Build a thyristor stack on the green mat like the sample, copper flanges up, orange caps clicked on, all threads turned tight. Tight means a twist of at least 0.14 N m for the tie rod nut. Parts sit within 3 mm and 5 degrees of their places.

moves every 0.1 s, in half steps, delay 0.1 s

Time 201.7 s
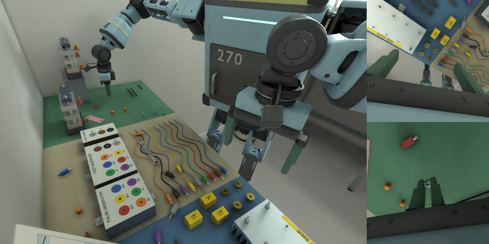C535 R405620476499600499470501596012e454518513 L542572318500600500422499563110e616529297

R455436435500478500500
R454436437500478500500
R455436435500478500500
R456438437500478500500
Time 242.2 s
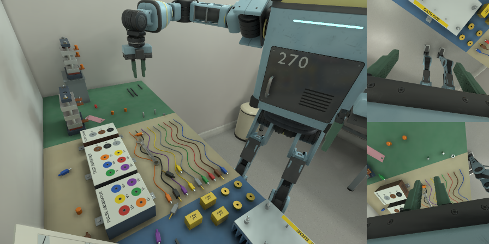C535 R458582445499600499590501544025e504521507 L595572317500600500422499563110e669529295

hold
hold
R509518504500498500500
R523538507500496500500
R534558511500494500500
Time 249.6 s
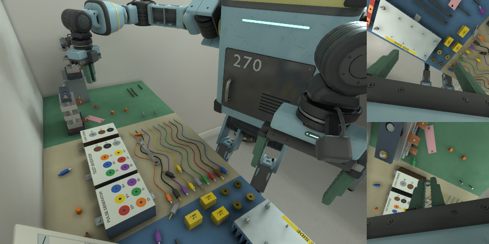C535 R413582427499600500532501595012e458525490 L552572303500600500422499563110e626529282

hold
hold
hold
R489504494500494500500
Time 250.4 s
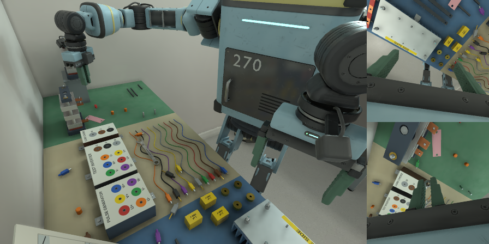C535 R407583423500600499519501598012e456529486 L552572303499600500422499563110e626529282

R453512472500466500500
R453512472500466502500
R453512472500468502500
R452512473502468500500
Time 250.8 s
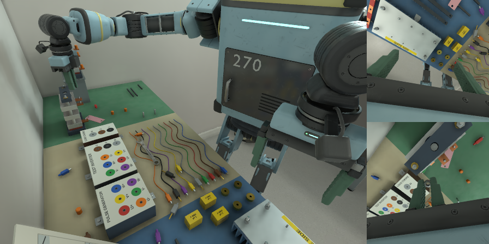C535 R397586417500600499493501600012e451537474 L552572303500600500422499563110e626529282

R456512474502470500500
R467508481500478502500
R480504488500486502500
R491502494500492500500
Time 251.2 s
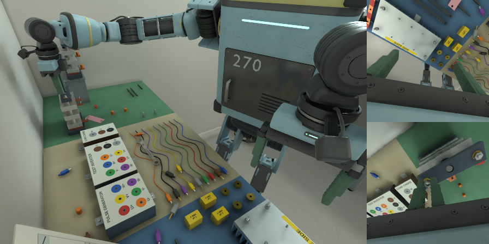C535 R388588412500600499474501597012e448540462 L552572303500600500422499563110e626529282

hold
hold
hold
R508504502
R514506501
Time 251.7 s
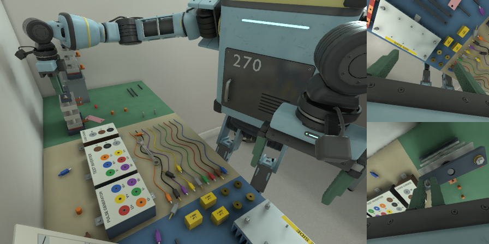C535 R388588412500600500472500596012e448540460 L552572303500600500422499563110e626529282

R514506501
R510504500
R506504499
R502504498
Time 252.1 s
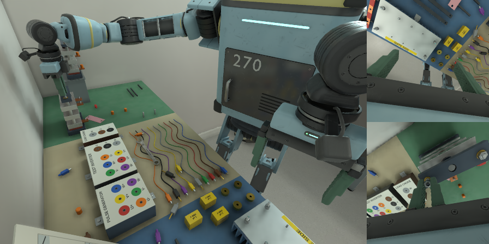C535 R390590412500600500472500596012e448541463 L552572303500600500422499563110e626529282

R500508500
R500512500
R500510500
R500508500
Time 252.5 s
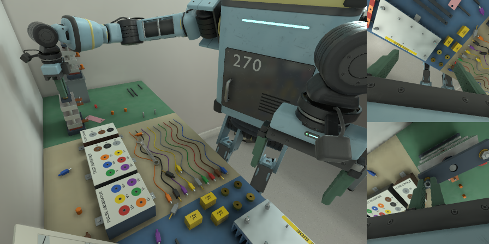C535 R391591412500600499472501596012e449541463 L552572303500600500422499563110e626529282

hold
R500504500
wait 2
R500504500500544502500
R500504500500588502500
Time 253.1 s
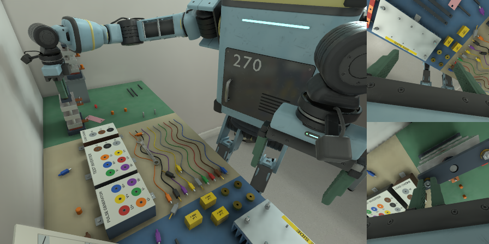C535 R391592412500600500472500596012e449541463 L552572303499600500422499563110e626529282

R500504500500606500500e500500500
R500504500500606500500
R500504500500606500500
R500504498500608500500
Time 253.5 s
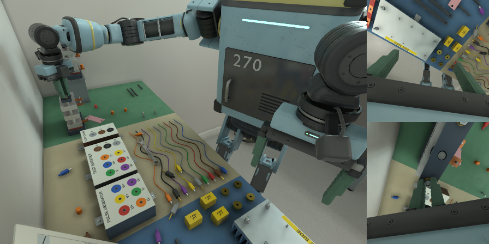C535 R391592412500600499542501591012e449542463 L552572303499600500422499563110e626529282

R500504498500608500500
R500504498500608500500
R498504498500608500500
R498504498500608500500e500502500
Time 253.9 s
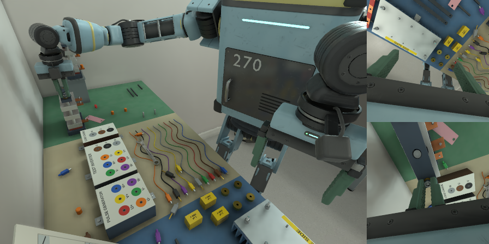C535 R391592412500600499595501533012e449543463 L552572303500600500422499563110e626529282

R498504498500606500500
R498504498500600500500
R498504498500564500500
hold
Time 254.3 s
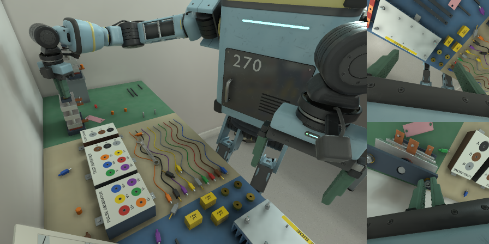C535 R391592412500600499590500456012e449544463 L552572303499600500422499563110e626529281

hold
hold
R498504498500500500510
R498504498500500500509
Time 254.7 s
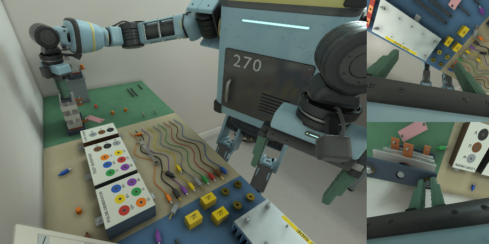C535 R391592412500600499585500448012e449544463 L552572303499600500422499563110e626529282

hold
hold
hold
hold
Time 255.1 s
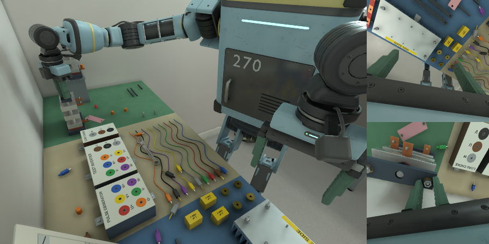C535 R391592412500600499585500448021e449545463 L552572303500600500422499563110e626529282

R500502502500476500500
R500502502500434500500
R500502500500404500500
R500500500500396500500
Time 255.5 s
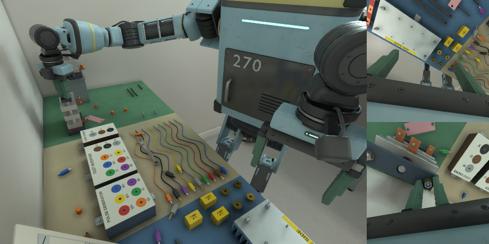C535 R391593412500600499597500478021e449544463 L552572303500600500422499563110e626529282

R500500500500392500500
R500500500500392500500e499488504
R500500500500394500500
R500500500500394500500
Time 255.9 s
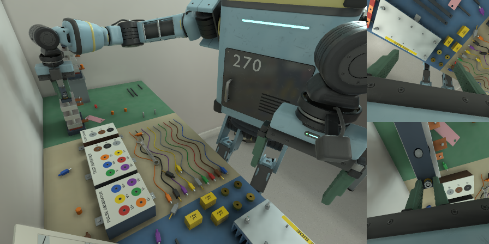C535 R391593412500600499583501555021e449543463 L552572303499600500422499563110e626529282

R502502502500394500500
R500500502500394500500
R500500500500394500500
R500500498500394500500
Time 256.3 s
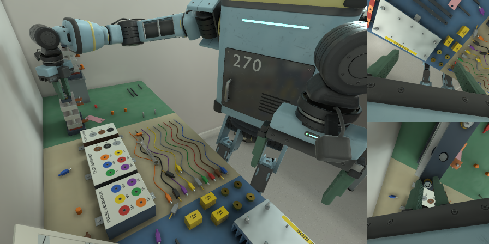C535 R391593412499600499519501598021e449542464 L552572303500600500422499563110e626529282

R500500500500392500500
R500500500500394500500
R500500500500394500500e498490502
R500500500500394500500
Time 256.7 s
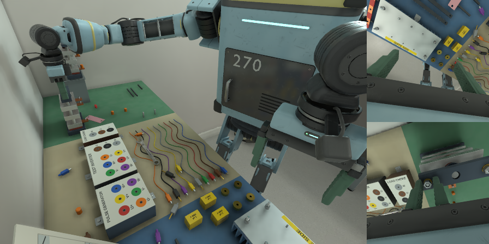C535 R391593412499600499442500581021e449542464 L552572303500600500422499563110e626529282

R500500500500394500500
R500500500500394500500
R500500500500392500500
R500500500500394500500
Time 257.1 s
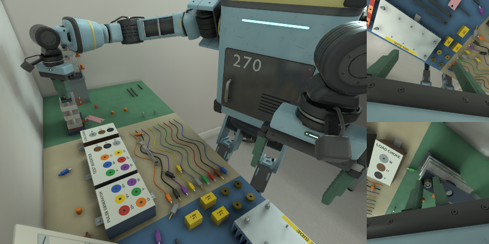C535 R391593412499600499401499514021e449540464 L552572303500600500422499563110e626529282

R500500500500394500500
R500500500500394500500
R500500500500394500500
R500500500500392500500e500490502
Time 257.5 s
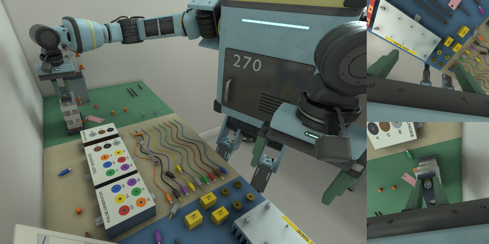C535 R391593412500600499421499439021e449540464 L552572303500600500422499563110e626529282

R500500500500394502500
R498500502500396502500
R500502500500418500500
R500500500500460500500
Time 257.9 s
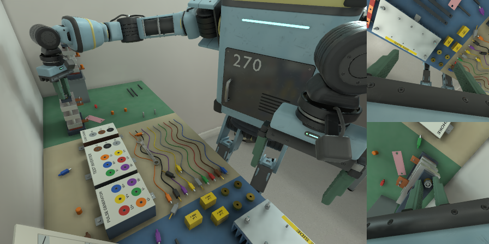C535 R391593412499600499487499401021e448539465 L552572303500600500422499563110e626529282

hold
R500500500
R500500500500500500479
hold
hold
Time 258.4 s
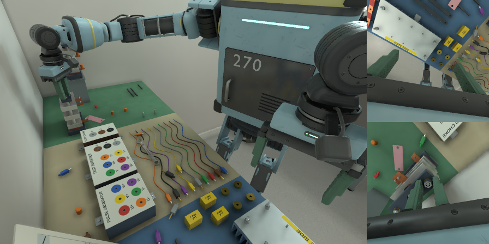C535 R391593412499600499497499400021e448539465 L552572303500600500422499563110e626529282

hold
R500500500500526500500
R500500500500568500500
R500500500500596500500
